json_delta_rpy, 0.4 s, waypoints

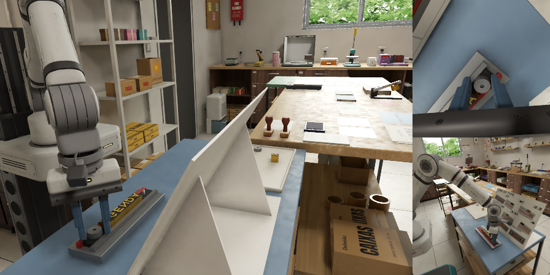R 558 -290 47, 0 0 -100, -62 -79 0, 30. Base. Camera 956 -589 364, -45 83 -31, 88 47 -3

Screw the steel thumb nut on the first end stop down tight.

{"arm": {"position": {"x": -4.7, "y": -2.1, "z": 0.6}, "rotation": {"roll": 0.1, "pitch": 0.1, "yaw": -50.0}, "grip": 0.21}}
